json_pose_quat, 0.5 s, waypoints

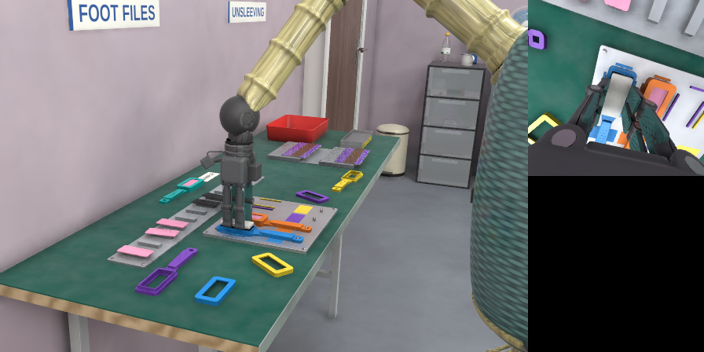R 697 -54 42, 1 0 -100, 11 -99 0, 30. Camera 108 985 503, 43 -85 -29, -89 -46 3
{"arm": {"position": [0.697, -0.054, 0.042], "rotation": [0.001, -0.998, -0.057, -0.004], "gripper": 0.030}}

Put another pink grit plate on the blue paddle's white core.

{"arm": {"position": [0.698, -0.053, 0.054], "gripper": 0.045}}
